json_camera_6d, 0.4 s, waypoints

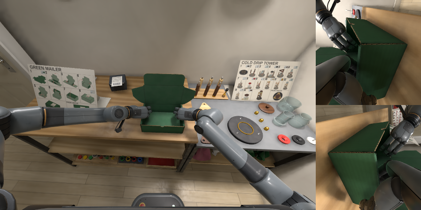R 147 55 724, 7 -6 100, -100 -6 7, 20, tips 17 29 123, 25 66 124, 6 66 124, -14 64 121. L -90 45 732, 1 -9 100, -100 -4 0, 21, tips 15 -29 123, 25 -66 124, 6 -66 124, -14 -66 121. Base. Head 0 49. Camera 1434, 0 -66 -75
{"right": {"position": [0.147, 0.055, 0.724], "rotation": [-0.056, 0.996, 0.067, -0.996, -0.061, 0.065], "gripper": 0.020, "thumb": [0.017, 0.029, 0.123], "index": [0.025, 0.066, 0.124], "middle": [0.006, 0.066, 0.124], "ring": [-0.014, 0.064, 0.121]}, "left": {"position": [-0.090, 0.045, 0.732], "rotation": [-0.035, 0.996, 0.086, -0.999, -0.036, 0.003], "gripper": 0.021, "thumb": [0.015, -0.029, 0.123], "index": [0.025, -0.066, 0.124], "middle": [0.006, -0.066, 0.124], "ring": [-0.014, -0.066, 0.121]}, "base": [0.000, 0.000, 0.000], "head": [0.001, 0.850]}

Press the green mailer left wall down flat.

{"right": {"position": [0.154, 0.026, 0.662], "rotation": [-0.132, 0.967, -0.220, -0.991, -0.122, 0.060], "gripper": 0.038, "thumb": [0.017, 0.020, 0.123], "index": [0.026, 0.076, 0.124], "middle": [0.006, 0.074, 0.124], "ring": [-0.015, 0.074, 0.121]}, "left": {"position": [-0.097, 0.016, 0.671], "rotation": [0.026, 0.978, -0.205, -1.000, 0.028, 0.002], "gripper": 0.038, "thumb": [0.017, -0.020, 0.123], "index": [0.026, -0.075, 0.125], "middle": [0.006, -0.073, 0.124], "ring": [-0.015, -0.074, 0.121]}, "base": [0.000, 0.000, 0.000], "head": [0.000, 0.850]}
